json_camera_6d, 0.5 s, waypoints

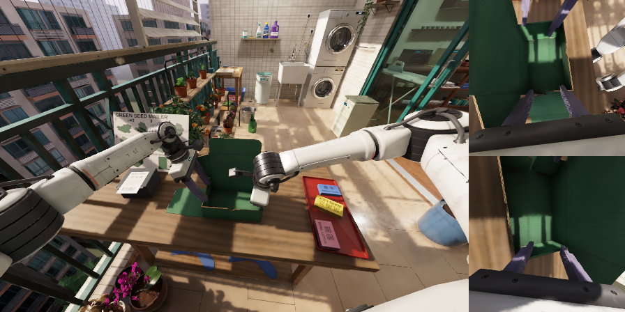R 92 141 588, 5 44 90, 28 -87 41, 70. L -111 128 590, 36 74 56, -4 61 -79, 69. Base. Head -18 38. Camera 1365, 0 -79 -61
{"right": {"position": [0.092, 0.141, 0.588], "rotation": [-0.959, -0.228, 0.167, 0.278, -0.867, 0.413], "gripper": 0.070}, "left": {"position": [-0.111, 0.128, 0.590], "rotation": [0.932, -0.261, -0.252, -0.041, 0.614, -0.788], "gripper": 0.069}, "base": [0.000, 0.000, 0.000], "head": [-0.314, 0.665]}

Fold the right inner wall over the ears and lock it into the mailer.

{"right": {"position": [0.096, 0.160, 0.600], "rotation": [-0.967, -0.190, 0.171, 0.247, -0.868, 0.432], "gripper": 0.070}, "left": {"position": [-0.113, 0.144, 0.602], "rotation": [0.938, -0.250, -0.240, -0.041, 0.607, -0.794], "gripper": 0.070}, "base": [0.000, 0.000, 0.000], "head": [-0.312, 0.664]}
